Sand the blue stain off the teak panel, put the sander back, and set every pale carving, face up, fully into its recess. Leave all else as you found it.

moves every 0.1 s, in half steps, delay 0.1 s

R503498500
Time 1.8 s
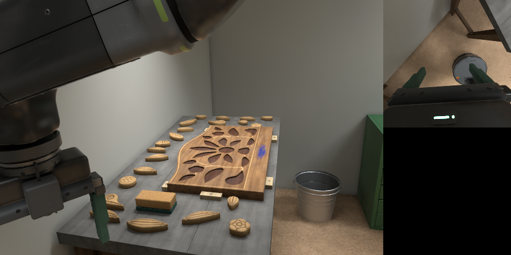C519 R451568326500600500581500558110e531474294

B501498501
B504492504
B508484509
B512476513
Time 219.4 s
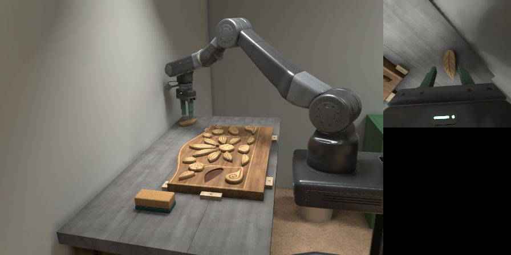C519 R487605601500600500448500585053e537510530

R501500499500500500500
hold
hold
hold
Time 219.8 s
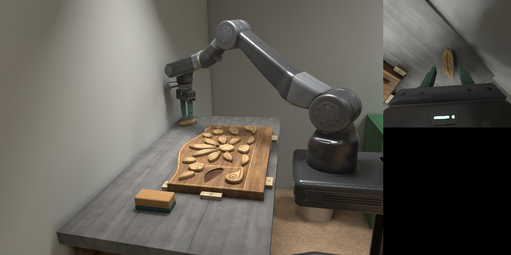C519 R487606601500600499449500586053e537511531

R501498499
R501502499
R501510499
R500520500
R500530500501502499500
R500534500
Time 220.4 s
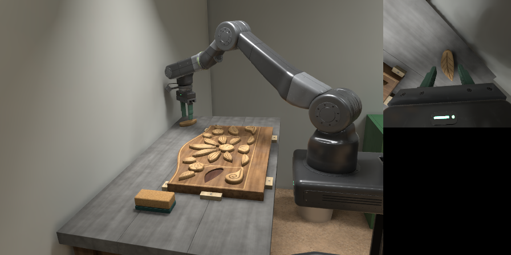C519 R487608601500600499449500586053e536512532

R500528497
R501518499501500501474
R501508499
hold
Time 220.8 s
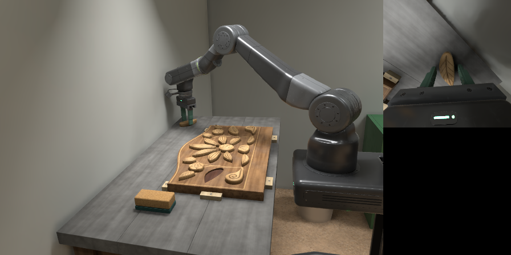C519 R487614602500600500449500586053e535515533

hold
hold
hold
R500494497
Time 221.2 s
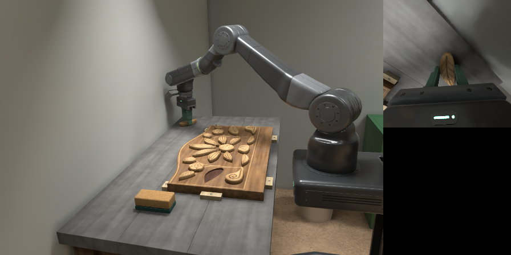C519 R487615602500600500449500586035e535515533

R500486497
R503474497
R503462497
R504454490500504500500
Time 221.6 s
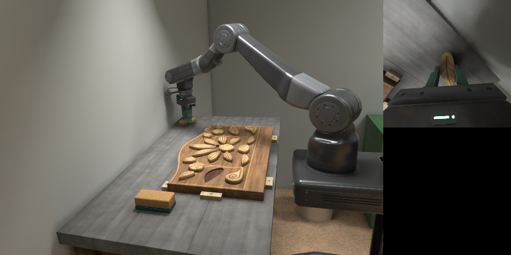C519 R487611602500600500449500586035e535514532

R504452474500514500500
R507458450500526500500
R510470420500540500500
R515482395500554500500
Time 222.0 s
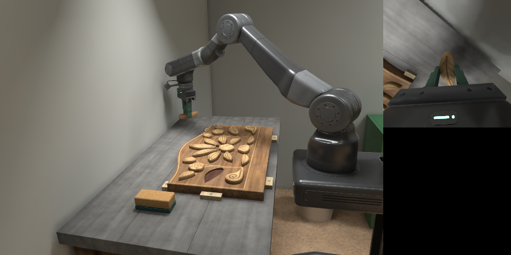C519 R488603594500600501462499593035e538506527

R518492379500566500500
R521496370499570499500
R520498367497572500500
R519498366499572501500
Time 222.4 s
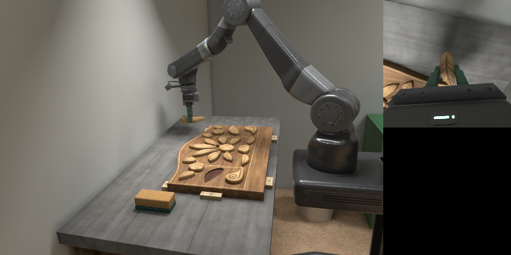C519 R492601568500600501510499600035e542491513

R519498366500572500500
R519498366499572499500
R520498367497572500500
R520498367499572501500
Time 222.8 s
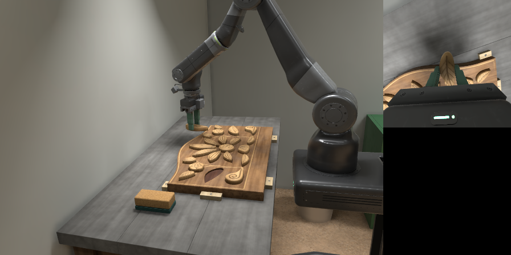C519 R496601540500600500559500580035e547481497

R520498367500572500500
R519500369499574499500
R519500369497574500500
R519498369499572501500
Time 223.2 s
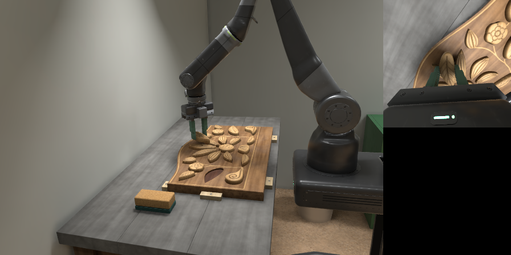C519 R500601512500600501592499538035e552474482

R520498367499572501500
R519498366499572501500
R518498367499572499500
R518500373499570499500
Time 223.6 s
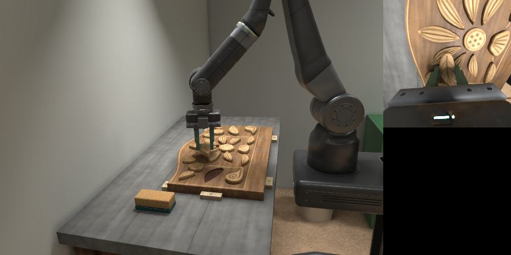C519 R504601483500600501599500486035e558470468

R516502385499564501500
R514506402499554501500
R509510430497540500500
R505512459497524500500
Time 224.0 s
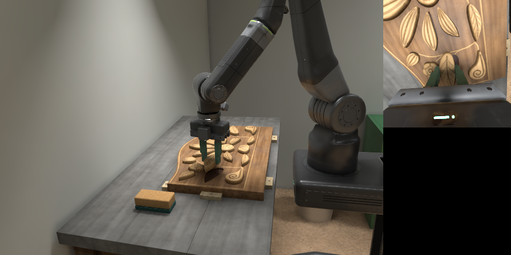C519 R508602460500600501584501445035e562468457

R502510483
R500506494500504500500
R500502500
hold
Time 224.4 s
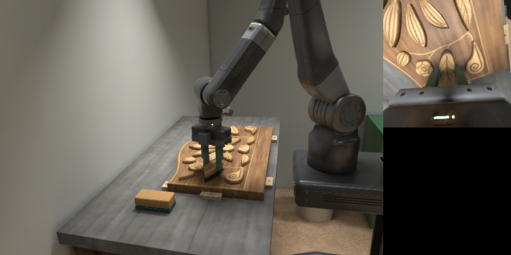C519 R508604456500600500579500439035e560469455

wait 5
R501502501
R500506503
R500512500
R500514500
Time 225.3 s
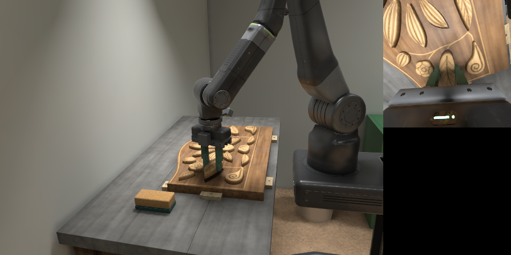C519 R508605457500600500579500439035e559470454

R500516500
R501516501
R501512501
R501508501
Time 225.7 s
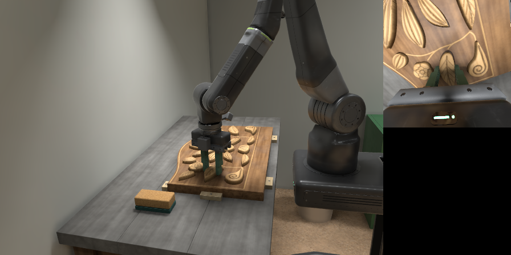C519 R508609457500600500579500439035e556471454

hold
hold
hold
R501500501
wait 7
R501500501500500500510
R501500501500500500507
hold
hold
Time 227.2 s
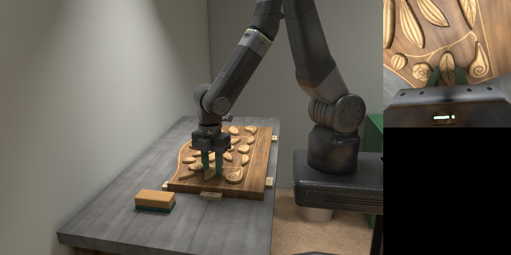C519 R508609457500600500579500439035e556471453

hold
hold
R500496500
R500486500
R501472501
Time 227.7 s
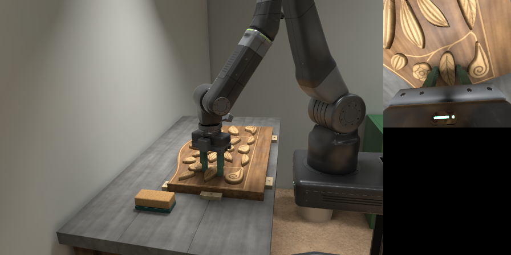C519 R508609457500600500579500439045e556471453

R501450501
R504428504
R512412516
R520406534500500500540
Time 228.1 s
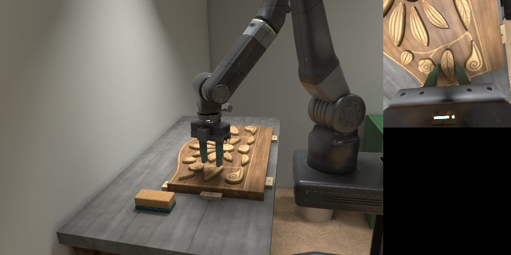C519 R508599457500600500579500439042e565467456

R531406558500500500540
R540412574500500500540
R545424581500500500535
R542442579
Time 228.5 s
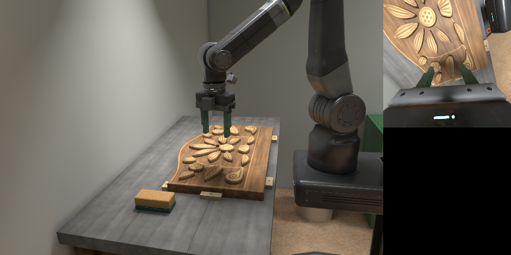C519 R514579468500600500579500439076e585461464

R533466562
R520484540
R509496519
R505500507
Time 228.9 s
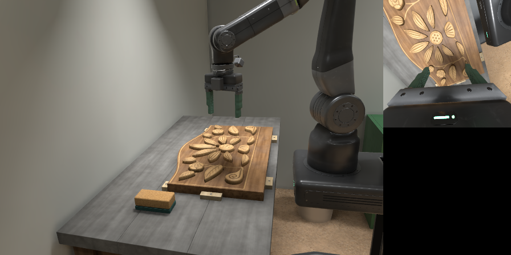C519 R521570481499600500579500439090e596460467

hold
hold
hold
hold
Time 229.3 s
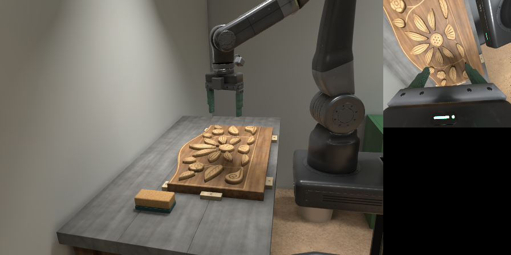C519 R521570482500600500579500439090e597460467

hold
hold
R500500500
hold
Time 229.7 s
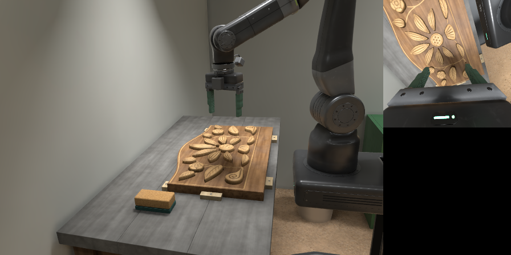C519 R521570482500600500579500439090e596460467

hold
R500500500
done
